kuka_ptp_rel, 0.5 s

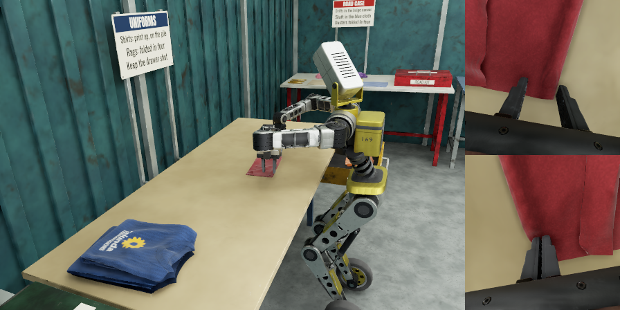R joints 83 44 -93 111 82 -83 -28, 405 -151 834, 1 2 -100, 99 10 2, 2. L joints 92 35 -102 114 88 -79 -6, 380 100 847, 0 -1 -100, -100 -10 0, 42. Torso joints 349. Base. Camera -182 1711 1620, 40 -84 -37, -91 -41 -5

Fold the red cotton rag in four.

R: GRIP(0.0)
L: PTP_REL {A1 -0.90, A2 0.01, A3 -0.52, A4 -0.31, A5 -1.05, A6 0.68, A7 -0.14}
